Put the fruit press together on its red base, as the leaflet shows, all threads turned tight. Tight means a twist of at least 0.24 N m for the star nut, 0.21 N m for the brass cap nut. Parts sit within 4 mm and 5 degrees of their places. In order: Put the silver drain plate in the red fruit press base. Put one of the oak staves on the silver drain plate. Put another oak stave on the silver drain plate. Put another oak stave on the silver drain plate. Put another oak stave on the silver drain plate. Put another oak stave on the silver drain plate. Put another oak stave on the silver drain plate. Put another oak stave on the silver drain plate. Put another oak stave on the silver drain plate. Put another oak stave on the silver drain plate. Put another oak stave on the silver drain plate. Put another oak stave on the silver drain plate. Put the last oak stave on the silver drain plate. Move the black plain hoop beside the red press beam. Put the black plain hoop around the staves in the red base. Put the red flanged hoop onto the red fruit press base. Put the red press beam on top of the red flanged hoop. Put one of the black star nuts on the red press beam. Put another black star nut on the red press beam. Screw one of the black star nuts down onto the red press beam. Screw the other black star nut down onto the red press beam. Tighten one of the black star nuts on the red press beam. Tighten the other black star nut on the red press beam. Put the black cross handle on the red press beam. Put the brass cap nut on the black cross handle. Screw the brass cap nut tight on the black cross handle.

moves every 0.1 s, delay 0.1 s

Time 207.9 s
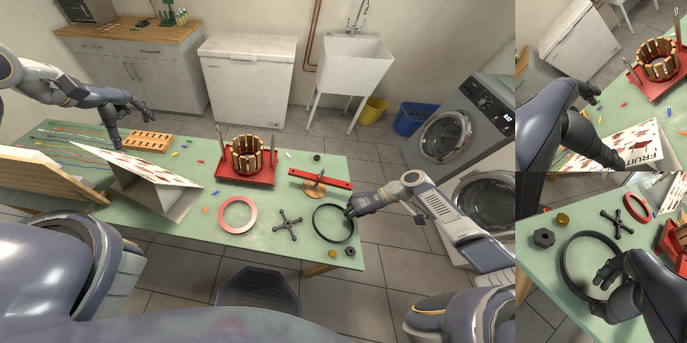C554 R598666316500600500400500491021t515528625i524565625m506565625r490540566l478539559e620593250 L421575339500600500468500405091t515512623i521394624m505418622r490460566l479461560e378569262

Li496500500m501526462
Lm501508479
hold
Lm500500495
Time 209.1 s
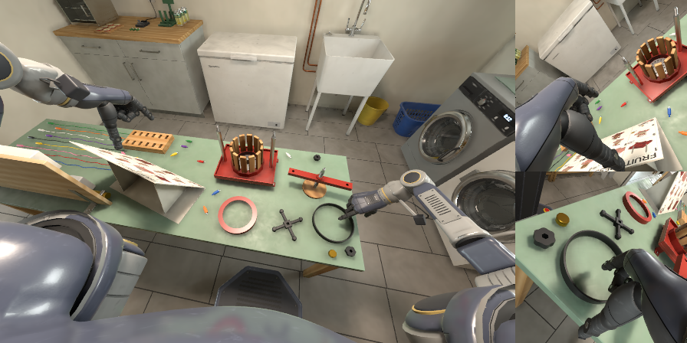C554 R598666316500600500400500491067t515490624i517602625m506543579r490540566l478539559e620593250 L421575339500600500468500405072t515512623i515394624m506457574r490460566l479461560e378569262

Ri499503499m500501496
R500499499499502500500t499503501i499496501m500501497 L502501498
R501498500497510501500t500511501i500488501 L512507496500499499500
R503498500494520502500t500511501i500488501 L524515494499498497500
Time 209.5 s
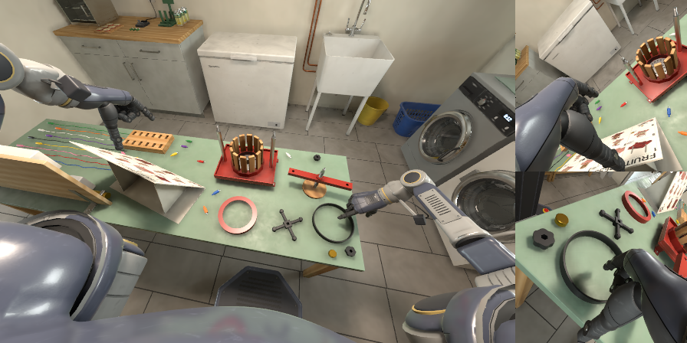C554 R598665316500600498400500494068t515490624i515601625m506544574r490540566l478539559e620593250 L422575339500600500468500405072t515512623i515394624m506457574r490460566l479461560e378569262

R504497499491528503500t500512500i500490499 L536523491499497496500
R504496500490531503500t500511500i500490500e501503486 L543528489499496495500e504514506
R504496500490532504500t500512500i500489500e501502484 L547530489499496495500e504513509
R505496499490533505500t500506500i500495500e500503482 L547530489499496495500e506514514
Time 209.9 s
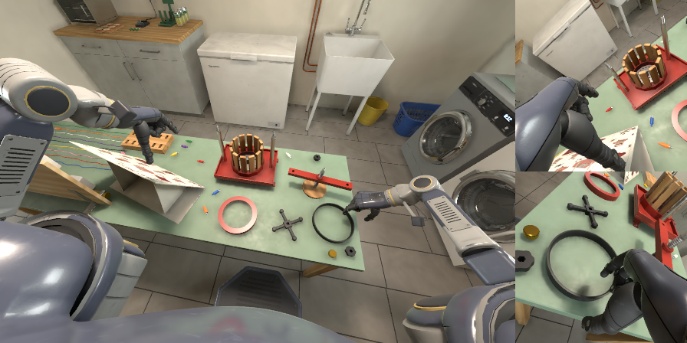C554 R599664316492599486406497535044t515506624i515585626m506544574r490540566l478539559e620595245 L439586335507600498473500404072t515512623i515394624m506457574r490460566l479461560e379574264

R505497499490533506500t500504500i500496500e498505479 L547530489499496494500e508515518
R505497498491533507500t500504500e497507477 L547530489499496494500e510515522
R505497498493533508500e494508473 L547530489499496495500
R505496498494533509500t500503500i500496500e492508472 L546530488499495495500
